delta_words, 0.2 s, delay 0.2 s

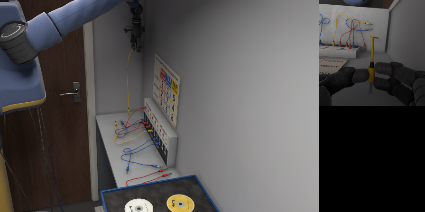R -108 634 2028, 4 100 2, -32 0 95, 6, tips 0 -16 159, 15 13 159, -15 13 160. Base. Camera 1144, 3 45 89, 100 -6 0

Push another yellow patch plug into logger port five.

R right 0 close 6t500507496i500492495m500494497 B500500500
